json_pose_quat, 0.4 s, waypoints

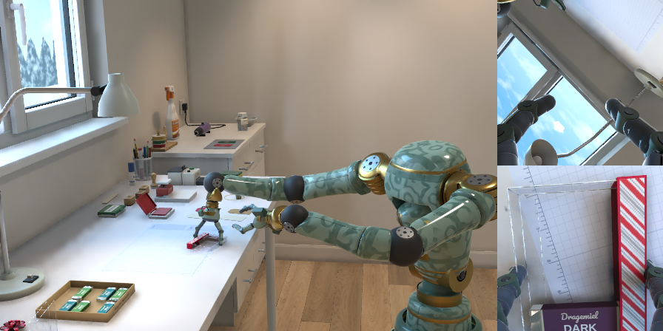R 454 -486 17, 27 14 -95, 52 -86 2, 73, tips 0 -42 97, 0 42 98. L 517 -210 166, 29 -94 -17, 70 33 -64, 33, tips 0 23 96, 0 -22 97. Camera 1321 1050 636, -54 -81 -22, -83 56 -3
{"right": {"position": [0.454, -0.486, 0.017], "rotation": [0.033, -0.951, -0.267, -0.153], "gripper": 0.073, "thumb": [0.000, -0.042, 0.097], "index": [0.000, 0.042, 0.098]}, "left": {"position": [0.517, -0.210, 0.166], "rotation": [0.356, 0.215, 0.733, -0.539], "gripper": 0.033, "thumb": [0.000, 0.023, 0.096], "index": [0.000, -0.022, 0.097]}}

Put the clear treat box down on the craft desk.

{"right": {"position": [0.452, -0.486, 0.012], "rotation": [0.031, -0.951, -0.267, -0.151], "gripper": 0.080, "thumb": [0.000, -0.047, 0.097], "index": [0.000, 0.046, 0.097]}, "left": {"position": [0.517, -0.210, 0.167], "thumb": [0.000, 0.022, 0.097]}}
